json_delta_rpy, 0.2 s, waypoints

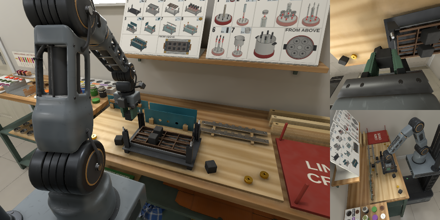R 435 93 144, 0 0 -100, 0 -100 0, 33. Base. Camera -120 -298 560, 79 32 -52, 36 -93 -3

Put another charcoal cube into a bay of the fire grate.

{"arm": {"position": {"x": 3.3, "y": -45.2, "z": 12.6}, "rotation": {"roll": -0.4, "pitch": 0.0, "yaw": 0.4}, "grip": 0.25}}
